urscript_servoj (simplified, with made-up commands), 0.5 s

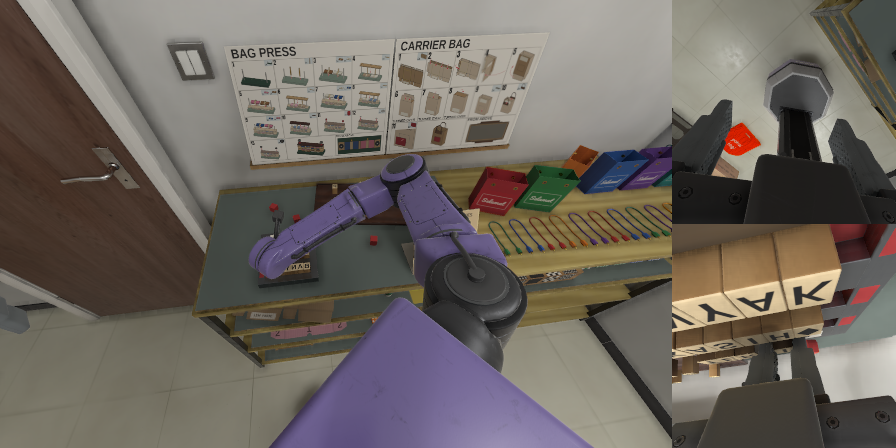R joints 76 49 73 112 -120 -104 -31, 529 -262 57, 55 -44 -71, 62 78 0, 17. L joints 152 41 54 106 98 110 -165, 427 176 406, 0 0 -100, 0 -100 0, 94. Torso joints 781. Head -46 51. Camera 103 -55 692, 44 -45 -78, -72 -69 0
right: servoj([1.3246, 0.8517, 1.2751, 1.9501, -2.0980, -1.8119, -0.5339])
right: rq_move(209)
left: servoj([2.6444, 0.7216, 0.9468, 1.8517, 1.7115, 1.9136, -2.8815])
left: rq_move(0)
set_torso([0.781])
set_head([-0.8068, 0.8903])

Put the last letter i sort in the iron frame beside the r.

right: servoj([1.3259, 0.8507, 1.2741, 1.9507, -2.0970, -1.8138, -0.5325])
right: rq_move(169)
